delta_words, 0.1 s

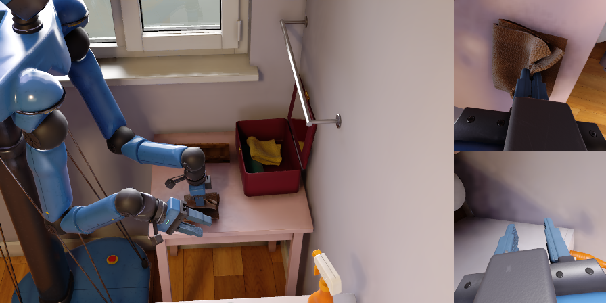R -70 1218 1075, 87 49 5, 49 -87 3, 42. L -94 1406 1355, 6 99 15, 8 14 -99, 5. Base. Camera 1468, 0 66 75, 100 0 0

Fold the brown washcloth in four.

R right 0 L right 1 down 13 near 8 tipaway 4 tipleft 3 close 5 B500500500
